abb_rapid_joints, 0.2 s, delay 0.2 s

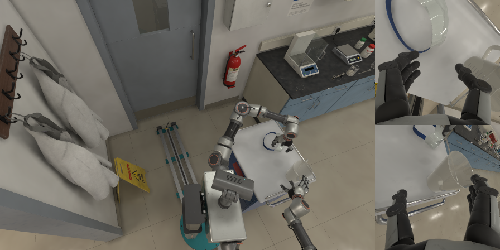R joints 110 23 -111 122 47 -31 111, 547 117 1072, 38 71 -59, 80 7 60, 126, tips 0 -75 145, 23 74 147, 0 74 147, -23 74 147. L joints -50 123 53 91 -73 83 -19, 556 382 1053, 10 0 -99, 69 -72 7, 74, tips 0 47 145, 23 -45 147, 0 -45 147, -23 -45 147. Torso joints 641. Base. Camera -159 -205 2361, 4 53 -85, 100 -7 0
T_ROB_R: MoveAbsJ [110.5,23.4,-111.5,121.6,46.5,-31.0,110.8], vmax, fine, tool0;
T_ROB_R: g_MoveTo 126.1;
T_ROB_R: Set_thumb [0.0,-75.4,145.1];
T_ROB_R: Set_index [23.0,73.7,146.7];
T_ROB_R: Set_middle [0.0,73.7,146.7];
T_ROB_R: Set_ring [-23.0,73.7,146.7];
T_ROB_L: MoveAbsJ [-50.1,122.7,53.5,91.0,-72.5,83.1,-18.9], vmax, fine, tool0;
T_ROB_L: g_MoveTo 74.2;
T_ROB_L: Set_thumb [0.0,46.9,145.3];
T_ROB_L: Set_index [23.0,-45.0,146.9];
T_ROB_L: Set_middle [0.0,-45.0,146.9];
T_ROB_L: Set_ring [-23.0,-45.0,146.9];
Set_torso [640.6];
Set_base [0.0,0.0,0.0];

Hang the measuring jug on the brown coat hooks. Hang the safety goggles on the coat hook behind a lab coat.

T_ROB_R: MoveAbsJ [96.9,25.3,-102.8,122.3,34.1,-39.3,126.8], vmax, fine, tool0;
T_ROB_R: Set_thumb [0.0,-75.3,145.1];
T_ROB_R: Set_index [23.0,73.6,146.8];
T_ROB_R: Set_middle [0.0,73.6,146.8];
T_ROB_R: Set_ring [-23.0,73.6,146.8];
T_ROB_L: MoveAbsJ [-51.2,125.3,51.6,86.4,-73.8,82.1,-14.3], vmax, fine, tool0;
T_ROB_L: g_MoveTo 74.7;
T_ROB_L: Set_thumb [0.0,47.4,145.3];
T_ROB_L: Set_index [23.0,-45.4,146.9];
T_ROB_L: Set_middle [0.0,-45.4,146.9];
T_ROB_L: Set_ring [-23.0,-45.4,146.9];
Set_base [0.0,0.1,0.0];
